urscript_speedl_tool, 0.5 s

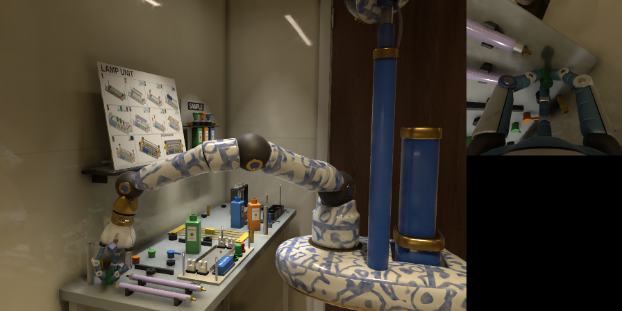R -328 402 958, -24 97 5, -89 -25 39, 17, tips 0 -14 147, 16 9 146, -15 9 147. Base. Camera 430, 0 8 100, 100 0 0

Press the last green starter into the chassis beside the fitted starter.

speedl(in_tool([0.001, 0.001, -0.005, 0.00, 0.00, 0.00]), a=5)
rq_move(233)
set_thumb([0.000, 0.020, -0.015])
set_index([-0.024, -0.015, -0.021])
set_middle([0.026, -0.016, -0.023])
set_base([0.000, 0.000, 0.000])
